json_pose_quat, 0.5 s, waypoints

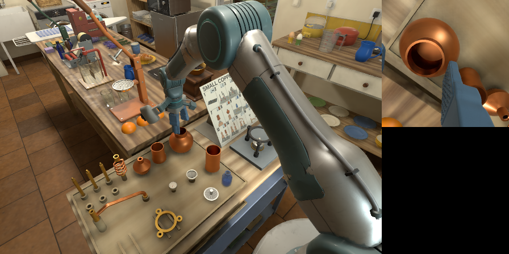R 656 -213 139, 0 0 -100, -30 95 0, 70. Base. Camera 148 234 738, 52 -55 -66, -74 -67 -3
{"arm": {"position": [0.656, -0.213, 0.139], "rotation": [0.001, 0.152, -0.988, -0.001], "gripper": 0.070}, "base": [0.000, 0.000, 0.000]}

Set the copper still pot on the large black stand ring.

{"arm": {"position": [0.656, -0.213, 0.102], "rotation": [0.002, 0.152, -0.988, -0.001]}}
